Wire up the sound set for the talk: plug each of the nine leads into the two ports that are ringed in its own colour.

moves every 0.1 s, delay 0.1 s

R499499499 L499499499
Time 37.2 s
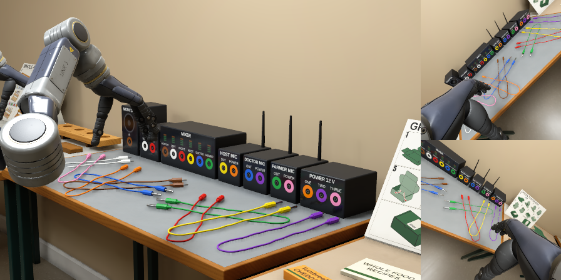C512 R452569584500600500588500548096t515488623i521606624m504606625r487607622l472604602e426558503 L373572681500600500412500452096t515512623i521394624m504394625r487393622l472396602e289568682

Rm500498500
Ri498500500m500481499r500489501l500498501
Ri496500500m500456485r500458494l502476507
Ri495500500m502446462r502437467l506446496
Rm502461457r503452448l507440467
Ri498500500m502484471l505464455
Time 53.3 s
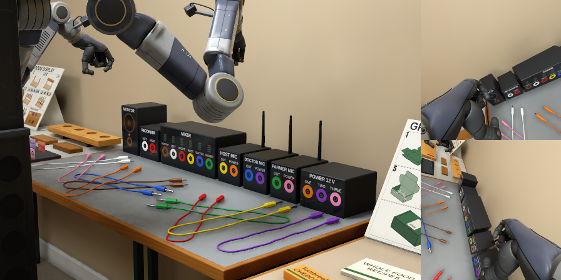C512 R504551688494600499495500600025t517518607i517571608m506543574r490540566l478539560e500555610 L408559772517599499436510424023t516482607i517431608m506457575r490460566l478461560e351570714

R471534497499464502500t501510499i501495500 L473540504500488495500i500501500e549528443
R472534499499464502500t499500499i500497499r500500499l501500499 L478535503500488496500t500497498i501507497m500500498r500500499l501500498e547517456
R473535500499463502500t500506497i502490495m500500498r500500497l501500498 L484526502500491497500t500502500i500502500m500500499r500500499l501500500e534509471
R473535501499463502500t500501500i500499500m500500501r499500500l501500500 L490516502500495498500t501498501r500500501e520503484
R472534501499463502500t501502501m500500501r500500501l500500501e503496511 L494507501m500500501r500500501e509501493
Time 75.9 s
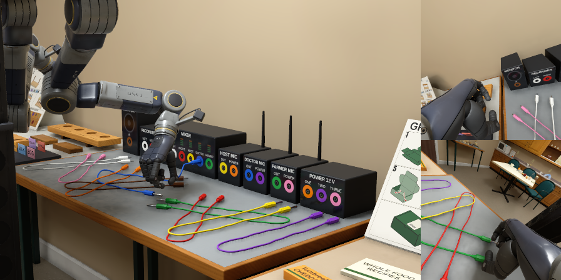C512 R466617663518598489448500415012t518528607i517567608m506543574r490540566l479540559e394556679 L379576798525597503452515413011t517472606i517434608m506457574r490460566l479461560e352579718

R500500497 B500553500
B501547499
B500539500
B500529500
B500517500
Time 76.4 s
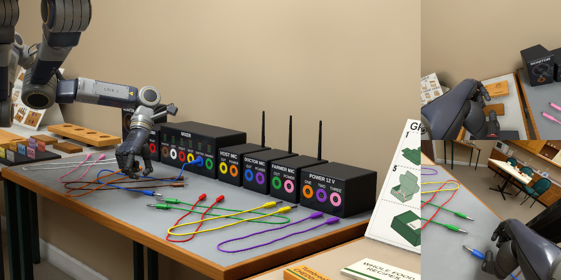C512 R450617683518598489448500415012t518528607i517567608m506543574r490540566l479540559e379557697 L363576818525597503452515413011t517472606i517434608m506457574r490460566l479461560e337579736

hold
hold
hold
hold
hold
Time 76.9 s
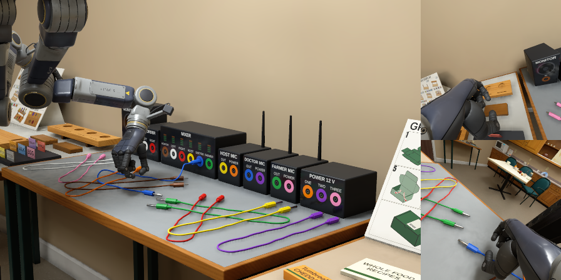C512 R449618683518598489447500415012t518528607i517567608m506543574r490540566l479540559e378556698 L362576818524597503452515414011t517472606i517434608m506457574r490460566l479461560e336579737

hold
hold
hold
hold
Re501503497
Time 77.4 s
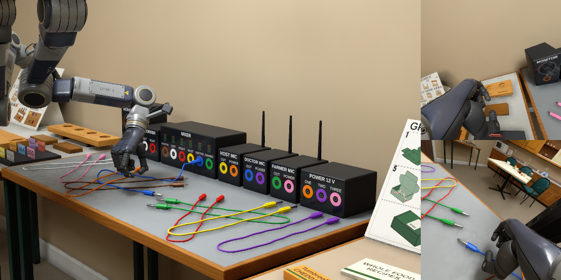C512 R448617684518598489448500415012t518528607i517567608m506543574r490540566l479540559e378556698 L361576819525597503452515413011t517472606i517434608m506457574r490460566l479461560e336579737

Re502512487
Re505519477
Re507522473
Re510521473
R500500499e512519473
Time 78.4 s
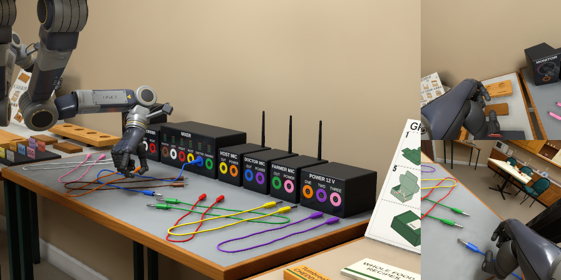C512 R448617684518598489448500415012t518528607i517567608m506543574r490540566l479540559e383569682 L361576819525597503452515414011t517472606i517434608m506457574r490460566l479461560e336579737

R507507495500502500500e504497507
R512512493500503500500e506495514
R516516491500504500500e509495518
R515518492500503500500e510495518
R510516495500502499500e507494516
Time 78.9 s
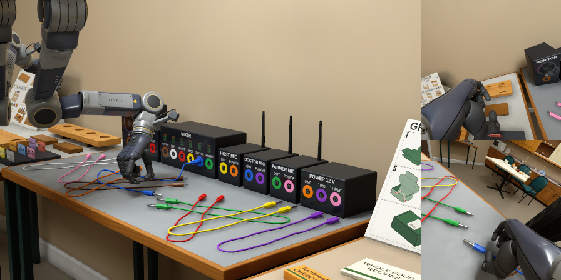C512 R454623681517598488443500418012t518528607i517567608m506543574r490540566l479540559e388567689 L361576819525597503452515413011t517472606i517434608m506457574r490460566l479461560e336579737

R505513497e504494512
R501511498e502496508
R499508499
R500505499t500504500i501495500
hold
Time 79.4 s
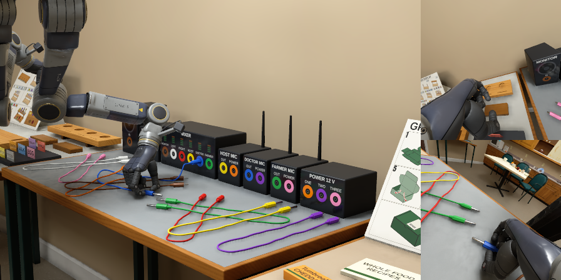C512 R456630681518598488442500418012t518528607i517566608m506543574r490540566l479540559e389565692 L361576819525597503452515413011t517472606i517434608m506457574r490460566l479461560e336579737

Rt500504500i501494500
Ri501494500
Ri500495500
hold
Rt501508495i502492494m500500499r500500499l500500499
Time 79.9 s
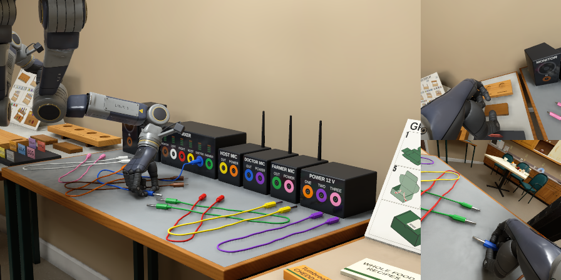C512 R456630681518598488442500418004t518532607i518558609m506543574r490540566l479540559e389566692 L361576819525597503452515414011t517472606i517434608m506457574r490460566l479461560e336579737

Rt502517489i504483488m500500497r500500497l500500497
Rt503524484i505478483
R500497499t503522487i504479485m500500497r500500497l501500498
R500493499t503523487i505477485m500500497r500500497l501501498
R500486499m500500497r500500497l501501498e497493508
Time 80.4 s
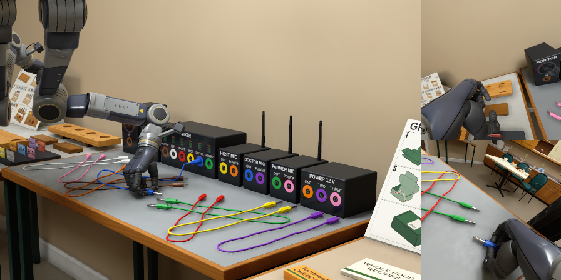C512 R456629681518598488442500418000t518535605i519557607m506543570r490540562l479540556e389565692 L361576819525597503452515414011t517472606i517434608m506457574r490460566l479461560e336579737

R501480499500499500500t503522485i505477483m500500497r500500497l500500498e495489514
R506473498501495500500t504523485m500500497r500500497l500500498e496492509
R514470497503489499500e496493507
R525471496504480498500m500500497r500501498l500501498e497495505
R534474495505474498500
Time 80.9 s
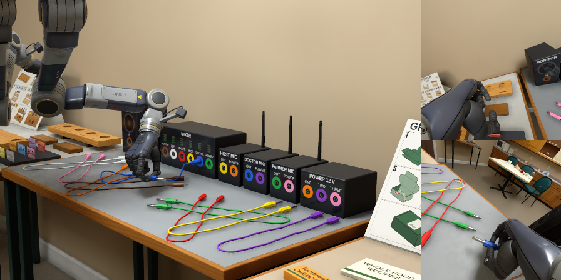C512 R461616680520598493453503412000t518535605i519557608m507543566r490540558l479541553e386561697 L361576819525597503452515414011t517472606i517434608m506457574r490460566l479461560e336579737

R539481492507469498500
R541488489508466498500m500501498r499501499l500501499
R542495489508464499500e515521472
R542500491508464501500e523521473
R545506494508466502500m500501500r500502499
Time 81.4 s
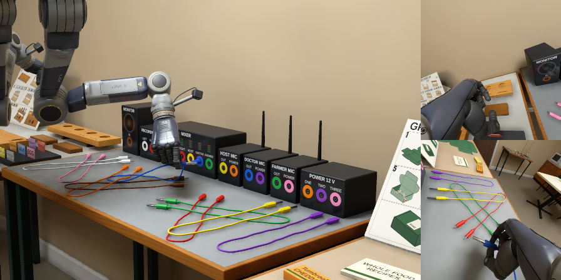C512 R482609677519596519512517402000t518535605i519557608m507544563r490541557l478542551e394570687 L361576819525597503452515414011t517472606i517434608m506457574r490460566l479461560e336579737

R546510498508469502500
R543512502506473502500
R537512504505478502500
R527510503504485501500
R517506502503491500500
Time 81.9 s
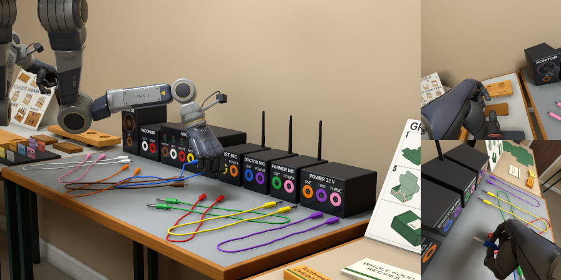C512 R504614678500594534556529422001t518535605i519557608m506545563r490543556l478542551e412571687 L362576819525597503452515414011t517472606i517434608m506457574r490460566l479461560e336579737

R508502501501495500500
hold
hold
hold
hold
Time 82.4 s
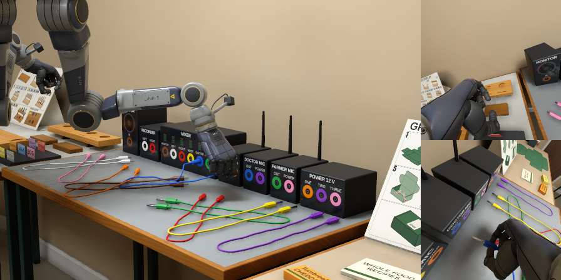C512 R507615678498593535561530426001t518535605i519557608m506545563r490543556l478542551e414571688 L361576819525597503452515414011t517472606i517434608m506457574r490460566l479461560e336579737

R502503501500501500500
R506506504
R511509508500502501500
R513511510499503501500
R513509510
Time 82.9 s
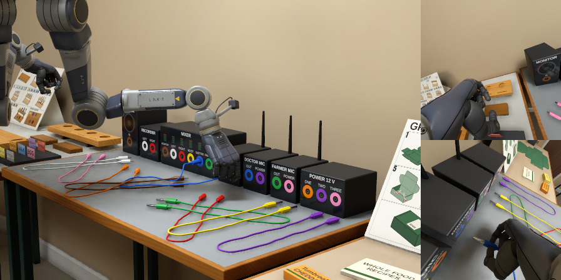C512 R511619682498594535558530424001t518535605i519557608m506545563r490543556l478542551e418569691 L362576819525597503452515414011t517472606i517434608m506457574r490460566l479461560e336579737

R511507509500501500500t503522486i505477481
R508503506500501500500
R505501503
R504499503
R504499503
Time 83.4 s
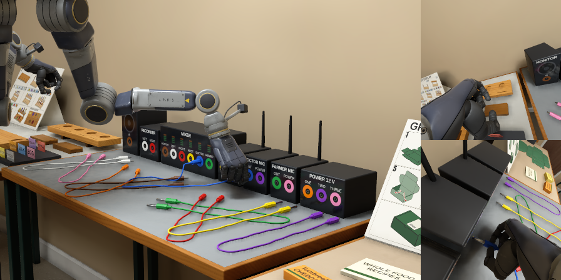C512 R516621685498594535557530423001t517535605i519557608m506545563r490543556l478542551e423567693 L361576819525597503452515414011t517472606i517434608m506457574r490460566l479461560e336579737

R504499503
R504500503
R503500502
hold
hold
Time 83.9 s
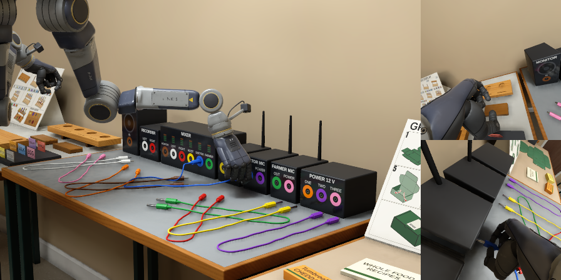C512 R518621687498594535557530423001t517535605i519557608m506545563r490543556l478542551e424566694 L362576819525597503452515414011t517472606i517434608m506457574r490460566l479461560e336579737

R499499499
hold
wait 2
R498500499
hold
hold
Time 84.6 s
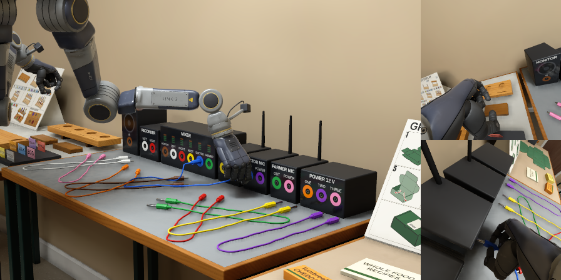C512 R517621686498594535557530423001t517535605i519557608m506545563r490543556l478542551e424566694 L362576819525597503452515414011t517472606i517434608m506457574r490460566l479461560e336579737

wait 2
R503499503
R506499506500502501500
R506499506499505501500
R505498506499506501500
R505499506499507502500
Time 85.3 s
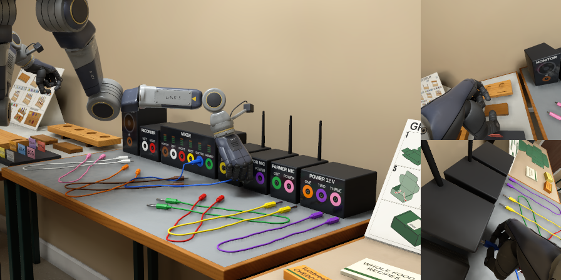C512 R519621688498594534553530420001t517535605i519557608m506545563r490543556l478542551e427564696 L361576819525597503452515414011t517472606i517434608m506457574r490460566l479461560e336579737

R505499507498508502500
R506498508498509502500
R507498509499508501500
R508498509499505501500
R508498509500503500500t508522487
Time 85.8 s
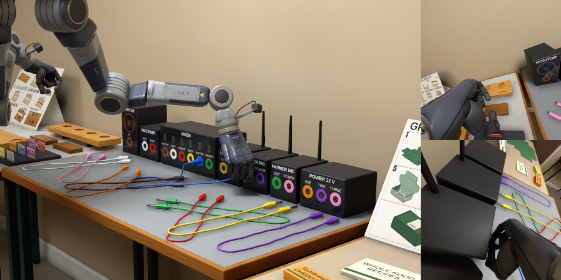C512 R521621690499595531539529412000t514536605i519557608m506545563r490543556l478542551e433560698 L361576819525597503452515414011t517472606i517434608m506457574r490460566l479461560e336579737

R507498509
R506498509500500500500
R506498508
Rt507522485i505477483
hold
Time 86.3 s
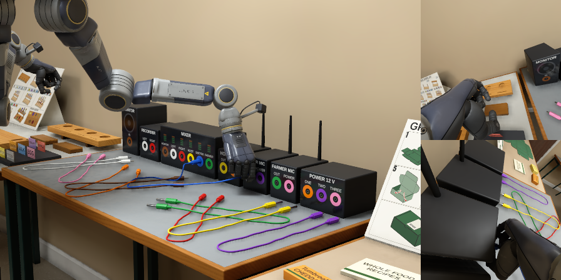C512 R522621691499595530536529411000t514536605i519557608m506545563r490543556l478542551e435559698 L361576819525597503452515414011t517472606i517434608m506457574r490460566l479461560e336579737

hold
R502499503
R499500500501500500500t506517491i504481488
R499500500t502506497i502493497
Rt499500500i500501500
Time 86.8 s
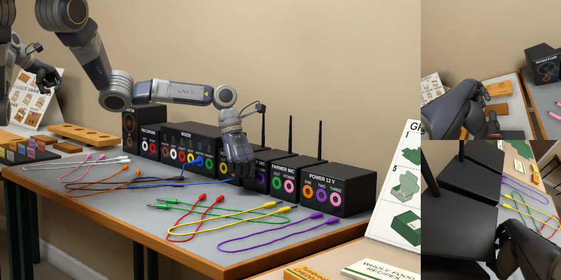C512 R522621691500595531536529411000t514536605i519557608m506545563r490543556l478542551e434559698 L361576819525597503452515413011t517472606i517434608m506457574r490460566l479461560e336579737

R500500501500500500500t499498500i499501500
Rt499496501i499502499
Rt500495501i499502499
Rt502495500i499505499m500499505r500498504l501498503
Rt504498500m500498507r500499503l500499503
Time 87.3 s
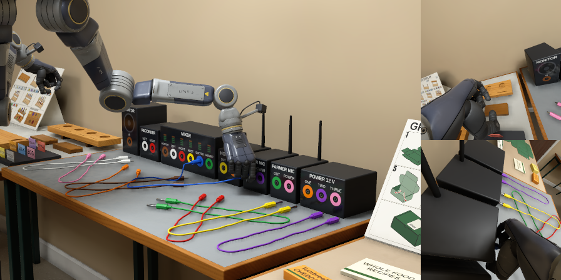C512 R523621691499595531536529411007t512531606i518561608m506545563r490543556l478542551e434559698 L362576819525597503452515413011t517472606i517434608m506457574r490460566l479461560e336579737

Rt504498500i500504500m500498508r500498506l500498505
R498497498m500500506r500500504l500499503
R497494497r500500504e499497504
R495489496m500500502r500500502l500500502
R493484494m500500501r500500502
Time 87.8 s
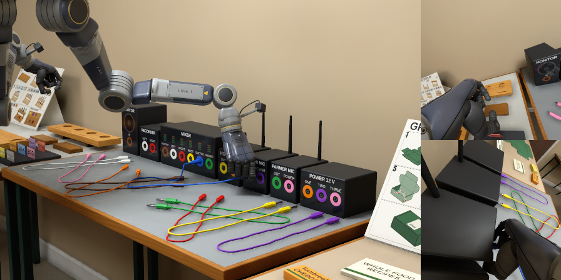C512 R522619691499595531536529411011t517528606i518566608m506544573r490541563l478540556e433558700 L362576819525597503452515414011t517472606i517434608m506457574r490460566l479461560e336579737

R488481488r500500502
R486480482499500500500l501500501
R488484473498499498500r500499501l501500501
R492491465496499497500r500499501
R500499458495497495500l500500501
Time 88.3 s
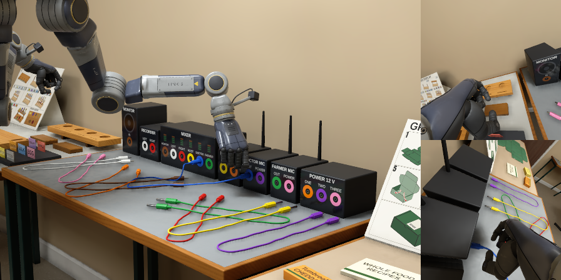C512 R516610681501596529537526411011t517528606i518566608m506543574r490541566l479540559e427562698 L361576819525597503452515414011t517472606i517434608m506457574r490460566l479461560e336579737

R510504453493495493500
R518507452492492491500
R523509455493490491500e506509482
R523511461494490492500e508507484
R522512469495490492500e508506485
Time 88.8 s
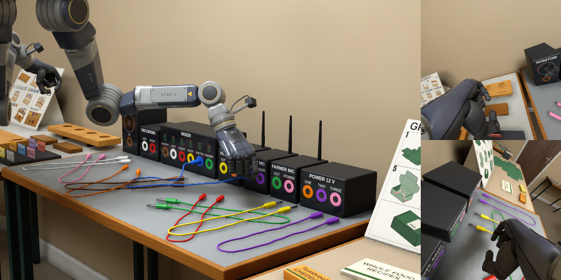C512 R524614656511598517551509415011t517528606i518566608m506544574r490540566l478540559e429568687 L362576819525597503452515414011t517472606i517434608m506457574r490460566l479461560e336579737

R517510479496492494500
R511507487497495496500
R505503495499497497500
hold
hold
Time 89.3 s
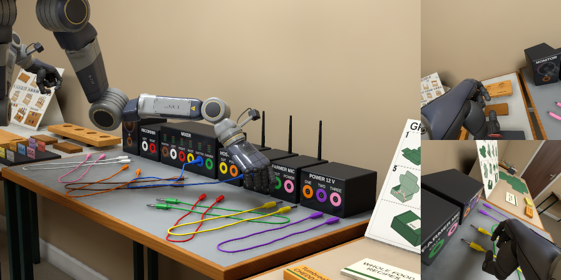C512 R531618648517598514561500420011t517528606i518566608m506544574r490540566l478540559e430570684 L362576819525597503452515414011t517472606i517434608m506457574r490460566l479461560e336579737

hold
R502503501
R505508503500499500500
R508513506500498500500
R511517507500498500500
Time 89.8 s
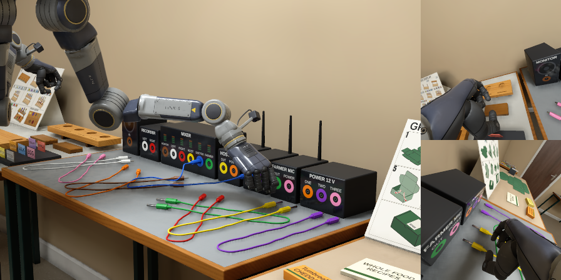C512 R533620649517598514561500421011t517528606i518566608m506544574r490540566l478540559e432569684 L362576819525597503452515414011t517472606i517434608m506457574r490460566l479461560e336579737

R509517506
R506515504499499500500
R502513502
R500510501
R499507500
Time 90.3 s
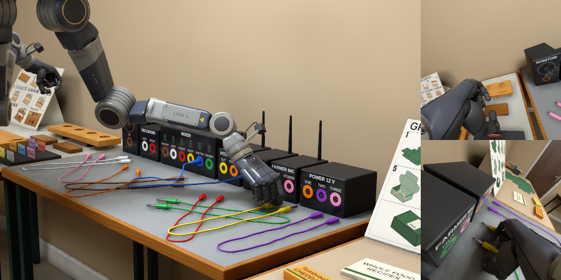C512 R536629652517598513563500422011t517528606i518566608m506544574r490540566l478540559e435568683 L362576819525597503452515414011t517472606i517434608m506457574r490460566l479461560e336579737

R500504499
R499502499
hold
Rt501504500i500496500
Ri500495500
